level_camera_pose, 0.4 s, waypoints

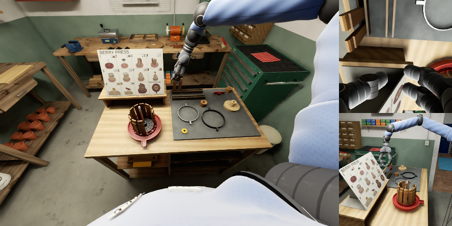R 36 439 695, -38 92 -7, 7 -4 -100, 23, tips 0 -24 177, 15 22 178, -15 22 178. Base. Head -10 50. Camera 1540, 0 77 64, 100 0 0
R509610424462592493507496400023t500500500i500500500m500500500 B500500500 E500500

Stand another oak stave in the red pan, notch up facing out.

R522619446462592493508496400023t500501500m500499500 B500501500 E503500
